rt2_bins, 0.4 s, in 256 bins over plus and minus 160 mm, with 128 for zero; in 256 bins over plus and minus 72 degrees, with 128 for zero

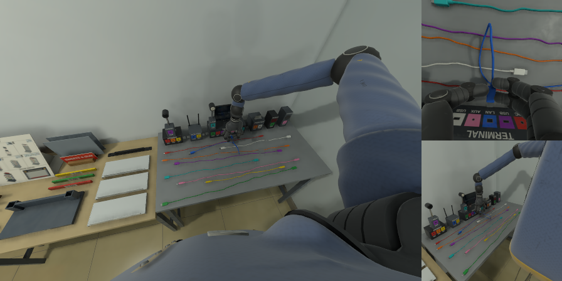R 741 -306 841, -3 1 -100, -2 100 1, 6, tips 0 -17 158, 15 10 159, -15 15 160. Base. Head -12 50. Camera 133 -22 1616, 62 -13 -77, -21 -98 0

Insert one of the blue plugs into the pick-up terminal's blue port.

0 145 131 117 128 128 128 255 128 128 128 128 128 128 128 128 128 128 128 128 128 128
